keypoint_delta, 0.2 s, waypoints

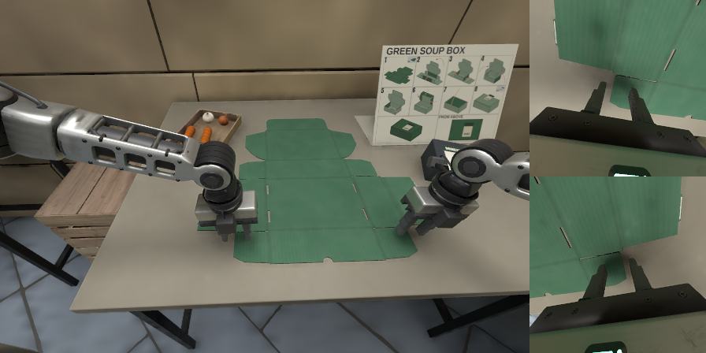R 332 452 273, -8 100 0, 100 8 3, 40. L -63 451 259, 7 100 0, 100 -7 3, 40. Base. Head 11 46. Camera 480, 0 72 70, 100 0 0

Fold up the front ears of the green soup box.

R500499500499501499499501500 L501501500502500502502500502 B500500500 E500499
